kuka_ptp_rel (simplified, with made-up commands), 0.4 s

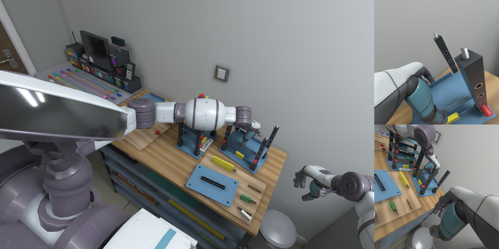R joints 127 88 -116 109 94 -46 -9, 610 -489 197, 0 1 -100, 89 46 1, 33, tips 22 31 154, 33 84 155, 9 84 154. L joints 92 5 -81 70 42 -68 57, 841 -215 117, 1 -1 -100, -97 22 -1, 59, tips 22 -4 153, 21 -112 155, 9 -55 79. Torso joints 514. Base. Camera 16 -265 890, 66 34 -67, 50 -86 5

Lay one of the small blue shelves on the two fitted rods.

R: GRIP(33.3)
L: GRIP(59.4)
L: SET_thumb({thumb_x -0.1, thumb_y 21.0, thumb_z 0.1})
L: SET_index({index_x -1.3, index_y -19.7, index_z -0.3})
